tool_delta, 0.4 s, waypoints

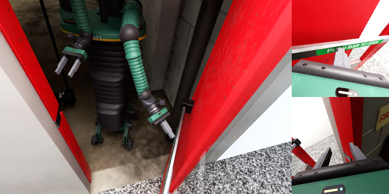R -371 471 618, -24 37 -90, -97 0 26, 60. L 191 688 420, 59 46 -66, -75 0 -67, 0. Base. Camera 1691, 6 70 71, 100 -8 0

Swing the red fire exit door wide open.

R500498498500500500500 L518446540511507495500 B500500500
